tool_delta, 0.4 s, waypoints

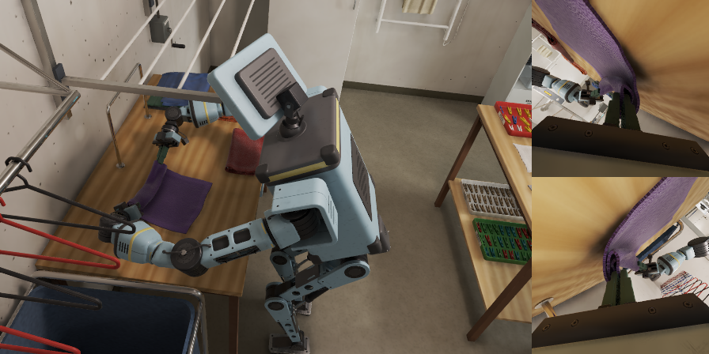R -363 1147 1280, -18 43 -88, 81 -45 -39, 3. L -406 1155 1035, 12 45 88, -90 43 -10, 5. Base. Camera 1994, 4 69 73, 100 -6 0

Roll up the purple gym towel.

R494496498498497469502 L495502497501498530498
